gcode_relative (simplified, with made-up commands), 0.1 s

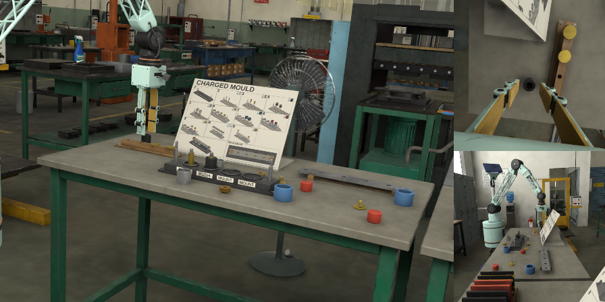R 668 -254 67, 0 0 -100, -100 0 0, 61. Base. Camera -1049 -1403 481, 88 41 -23, 44 -90 8

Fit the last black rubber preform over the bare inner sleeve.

G91 G1 X-0.1 Y0.4 Z-7.3
